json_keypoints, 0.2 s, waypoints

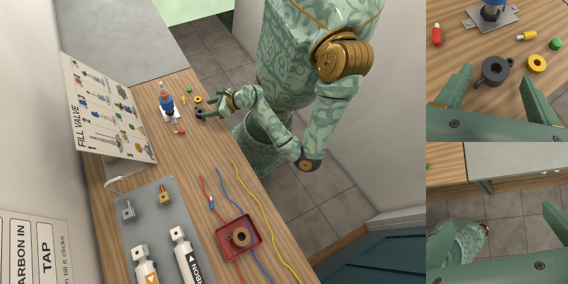R 305 -378 294, 42 10 -90, 30 -95 4, 110. L 403 84 62, 68 -39 -62, -50 -87 0, 62. Base. Camera 497 585 725, -11 -46 -88, -97 22 1
{"right": {"points": [254.2, -390.2, 401.6, 285.7, -316.5, 291.2, 324.4, -440.5, 296.0]}, "left": {"points": [321.3, 131.0, 136.9, 382.6, 48.6, 62.4, 423.3, 119.5, 62.5]}, "base": [0.0, 0.0, 0.000]}

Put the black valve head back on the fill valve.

{"right": {"points": [254.2, -390.1, 401.7, 285.7, -316.4, 291.2, 324.4, -440.4, 296.0]}, "left": {"points": [323.0, 130.8, 135.5, 384.2, 48.5, 61.1, 425.0, 119.3, 61.1]}, "base": [0.1, 0.0, 0.000]}
